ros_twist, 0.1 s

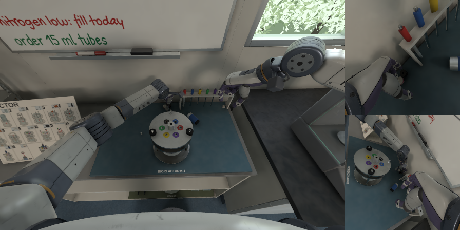R 477 -205 1095, 1 0 -100, 63 78 1, 22, tips 15 21 124, 15 73 126, 6 44 74, -10 40 66, -21 39 60. L 702 20 844, -5 1 -100, -97 24 5, 53, tips 15 0 125, 15 -93 126, 6 -43 74, -10 -40 66, -21 -39 59. Base. Head 0 50. Camera 127 0 1435, 64 0 -77, 0 -100 0

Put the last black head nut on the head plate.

right_twist: {linear: {x: 0.000, y: 0.000, z: 0.000}, angular: {x: 0.00, y: 0.00, z: 0.00}}
right_gripper: {position: 0.022}
right_thumb: {thumb_x: 0.000, thumb_y: 0.000, thumb_z: 0.000}
right_index: {index_x: 0.000, index_y: 0.000, index_z: 0.000}
right_middle: {middle_x: 0.000, middle_y: 0.000, middle_z: 0.000}
right_ring: {ring_x: 0.000, ring_y: 0.000, ring_z: 0.000}
right_little: {little_x: 0.000, little_y: 0.000, little_z: 0.000}
left_twist: {linear: {x: 0.030, y: 0.001, z: 0.005}, angular: {x: 0.00, y: 0.00, z: 0.00}}
left_gripper: {position: 0.044}
left_thumb: {thumb_x: 0.000, thumb_y: 0.126, thumb_z: -0.023}
left_index: {index_x: 0.000, index_y: -0.132, index_z: -0.023}
left_middle: {middle_x: 0.000, middle_y: -0.004, middle_z: 0.024}
left_ring: {ring_x: -0.002, ring_y: -0.010, ring_z: 0.025}
left_little: {little_x: 0.005, little_y: 0.000, little_z: 0.033}
cmd_vel: {linear: {x: 0.000, y: 0.000}, angular: {z: 0.00}}
head: {pan: 0.00, tilt: 0.00}
